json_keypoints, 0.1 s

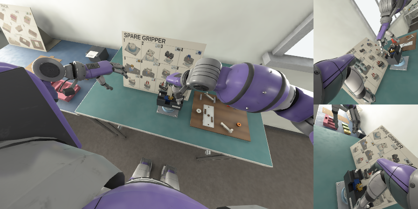R 380 22 991, -1 -3 -100, 71 70 -3, 71, tips 15 -12 123, 16 104 124, 6 43 74, -10 40 66. L 355 274 1027, 26 -23 -94, -71 61 -35, 74, tips 15 -2 125, 21 -91 126, 4 -92 125, -13 -92 122. Base. Head 15 61. Camera 86 17 1402, 47 13 -87, 26 -97 0
{"right": {"points": [382.1, 25.8, 1111.3, 348.0, -9.6, 992.8, 412.7, 53.9, 990.0], "thumb": [15.5, -12.0, 123.1], "index": [15.5, 104.2, 124.3], "middle": [6.2, 43.2, 74.4], "ring": [-9.9, 40.1, 65.6]}, "left": {"points": [323.9, 301.6, 1139.5, 321.6, 303.2, 1010.5, 388.7, 245.5, 1043.2], "thumb": [14.7, -2.1, 124.6], "index": [21.4, -91.3, 125.8], "middle": [3.5, -91.5, 125.3], "ring": [-12.6, -92.3, 121.8]}, "base": [0.0, 0.0, 0.000], "head": [0.262, 1.065]}

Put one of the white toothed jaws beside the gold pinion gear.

{"right": {"points": [382.7, 17.5, 1119.2, 356.0, -17.4, 999.5, 417.3, 43.7, 999.3], "thumb": [15.5, -6.0, 125.1], "index": [15.5, 102.2, 125.3], "middle": [6.3, 43.2, 74.6], "ring": [-9.9, 40.1, 65.2]}, "left": {"points": [323.7, 301.6, 1139.2, 321.6, 303.0, 1010.4, 388.4, 245.5, 1042.9], "thumb": [15.5, -1.8, 124.7], "index": [20.9, -91.8, 125.8], "middle": [3.5, -91.8, 125.2], "ring": [-12.6, -92.2, 121.8]}, "base": [0.0, -0.1, 0.000]}
